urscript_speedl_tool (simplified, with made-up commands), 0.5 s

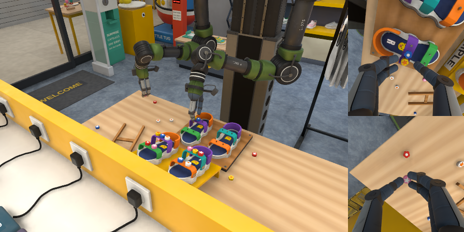R -167 624 1101, 3 100 -7, 40 -7 -91, 8, tips 0 -13 145, 12 12 146, -12 11 147. L 66 593 859, -2 100 0, -34 -1 -94, 32, tips 0 25 146, 12 -24 147, -12 -24 147. Base. Camera 691, -2 57 82, 100 3 0

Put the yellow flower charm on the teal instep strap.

right: speedl(in_tool([0.018, 0.269, -0.013, -0.11, -0.06, -0.76]), a=5)
right: rq_move(255)
right: set_thumb([0.000, 0.000, 0.000])
right: set_index([0.000, 0.000, 0.000])
right: set_middle([0.000, 0.000, 0.000])
left: speedl(in_tool([0.127, 0.106, -0.048, 0.01, 0.02, 0.07]), a=5)
left: rq_move(190)
left: set_thumb([0.000, 0.000, 0.000])
left: set_index([0.000, 0.000, 0.000])
left: set_middle([0.000, 0.000, 0.000])
set_base([0.000, 0.000, 0.000])
